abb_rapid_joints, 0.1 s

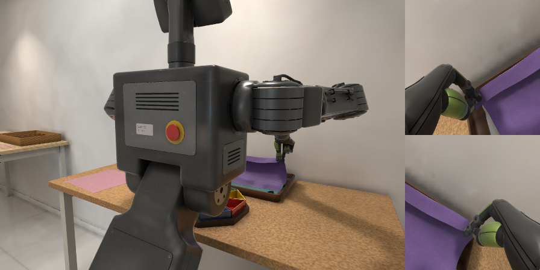R joints 93 24 -109 81 -130 51 -102, 648 -86 122, 14 6 -99, 99 1 14, 0, tips 12 57 119, 23 43 123, 5 69 124, -10 43 56, -22 42 51. L joints 57 22 -50 79 28 -70 42, 658 120 115, 13 -7 -99, -99 1 -13, 0, tips 13 -44 120, 23 -43 123, 6 -54 122, -10 -43 56, -22 -42 51. Torso joints 415. Base. Camera -444 -347 386, 84 52 -14, 52 -85 1
T_ROB_R: MoveAbsJ [93.3,24.3,-108.8,80.8,-129.5,50.9,-102.1], vmax, fine, tool0;
T_ROB_R: g_MoveTo 0.0;
T_ROB_R: Set_thumb [12.5,56.5,119.3];
T_ROB_R: Set_index [22.8,43.2,122.9];
T_ROB_R: Set_middle [5.2,69.0,123.6];
T_ROB_R: Set_ring [-10.2,42.5,55.8];
T_ROB_R: Set_little [-21.8,41.6,50.9];
T_ROB_L: MoveAbsJ [57.4,21.9,-49.9,79.1,28.0,-69.6,42.0], vmax, fine, tool0;
T_ROB_L: g_MoveTo 0.0;
T_ROB_L: Set_thumb [13.1,-43.8,120.2];
T_ROB_L: Set_index [22.6,-43.0,123.0];
T_ROB_L: Set_middle [6.4,-54.3,121.9];
T_ROB_L: Set_ring [-10.0,-42.9,56.0];
T_ROB_L: Set_little [-21.8,-42.0,51.1];
Set_torso [414.6];
Set_base [0.0,0.0,0.0];

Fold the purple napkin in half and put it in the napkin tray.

T_ROB_R: MoveAbsJ [93.6,25.5,-108.9,83.4,-129.9,51.9,-101.0], vmax, fine, tool0;
T_ROB_R: Set_thumb [19.5,77.6,106.4];
T_ROB_R: Set_index [18.0,32.4,117.1];
T_ROB_R: Set_middle [5.2,58.1,120.2];
T_ROB_R: Set_ring [-10.6,42.1,56.2];
T_ROB_R: Set_little [-21.1,40.7,51.7];
T_ROB_L: MoveAbsJ [56.7,22.4,-49.8,81.3,27.6,-71.4,43.2], vmax, fine, tool0;
T_ROB_L: Set_thumb [18.8,-65.4,108.9];
T_ROB_L: Set_index [17.6,-31.0,116.2];
T_ROB_L: Set_middle [5.6,-45.3,117.5];
T_ROB_L: Set_ring [-10.4,-42.5,56.0];
T_ROB_L: Set_little [-21.3,-41.3,51.3];
Set_base [0.1,-0.1,0.0];
